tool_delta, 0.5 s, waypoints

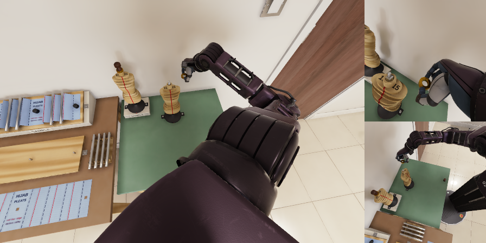R 7 471 490, -30 95 -7, -22 0 98, 14, tips 15 21 91, 15 56 92, 5 38 53, -8 36 47, -18 35 43. Base. Head -49 61. Camera 731, 0 87 49, 100 0 0

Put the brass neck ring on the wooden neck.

R577476496510500470486t500506497i502490496m500500500r499499501l501499501 B500500500 E501500
